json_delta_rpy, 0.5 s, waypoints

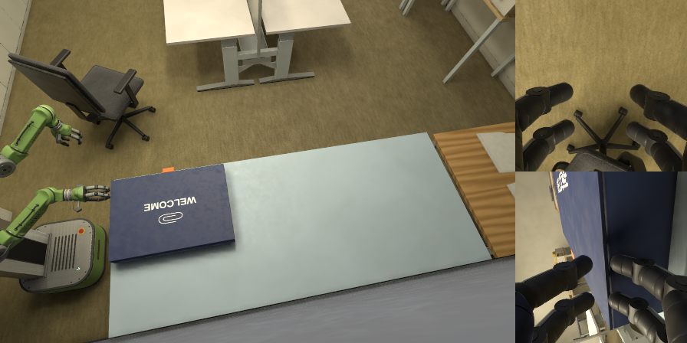R 579 116 84, 95 3 -32, -32 5 -95, 15, tips 19 -14 147, 18 16 147, -18 14 147, -18 -14 147. L 370 477 65, 0 0 -100, -100 -2 0, 47, tips 18 32 147, 18 -32 147, -18 -32 146, -18 31 146. Base. Camera 1227 -516 1459, 9 41 -91, 98 -17 2

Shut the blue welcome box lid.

{"right": {"position": {"x": -27.5, "y": -2.5, "z": 2.1}, "rotation": {"roll": 0.1, "pitch": 0.0, "yaw": 0.0}, "grip": 0.17, "thumb": {"thumb_x": 0.0, "thumb_y": -4.4, "thumb_z": 0.0}, "index": {"index_x": 0.0, "index_y": 2.7, "index_z": -0.9}, "middle": {"middle_x": 0.0, "middle_y": 5.2, "middle_z": 0.0}, "ring": {"ring_x": 0.0, "ring_y": -5.2, "ring_z": 0.0}}, "left": {"position": {"x": -0.4, "y": 0.2, "z": 0.0}, "thumb": {"thumb_x": 0.0, "thumb_y": -0.6, "thumb_z": -0.5}, "index": {"index_x": 0.0, "index_y": -0.6, "index_z": -0.7}, "middle": {"middle_x": 0.0, "middle_y": 0.1, "middle_z": 0.1}, "ring": {"ring_x": 0.0, "ring_y": 0.2, "ring_z": 0.0}}, "base": {"forward": 0.0, "left": -0.2, "turn_left": 0.0}}
